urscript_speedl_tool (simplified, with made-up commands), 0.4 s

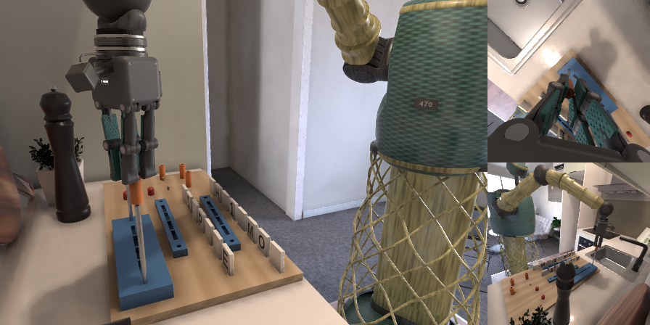R -156 146 448, 0 100 -2, -80 1 60, 13. Base. Camera 381, 0 30 95, 100 0 0

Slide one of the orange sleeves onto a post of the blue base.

speedl(in_tool([0.000, -0.001, 0.020, 0.00, 0.00, 0.00]), a=5)
rq_move(255)
set_base([0.000, 0.000, 0.000])
